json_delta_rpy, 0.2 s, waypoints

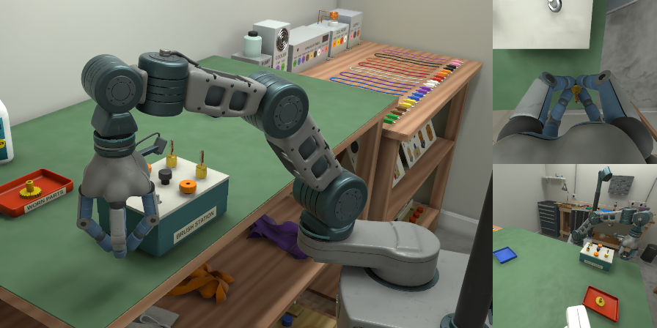R 518 355 1128, 0 1 -100, -43 90 1, 13, tips 0 -13 157, 16 0 157, 0 19 158, -16 0 157. Base. Camera 150 1064 1653, 21 -87 -44, -97 -26 5

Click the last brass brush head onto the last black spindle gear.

{"arm": {"position": {"x": -1.5, "y": -13.7, "z": 47.7}, "rotation": {"roll": 0.5, "pitch": -0.8, "yaw": 0.0}, "grip": 0.00, "thumb": {"thumb_x": 0.0, "thumb_y": 16.2, "thumb_z": -8.6}, "index": {"index_x": -22.9, "index_y": 0.0, "index_z": -13.5}, "middle": {"middle_x": 0.0, "middle_y": -25.5, "middle_z": -14.0}, "ring": {"ring_x": 22.6, "ring_y": 0.0, "ring_z": -13.2}}, "base": {"forward": -0.1, "left": 0.0, "turn_left": 0.0}}
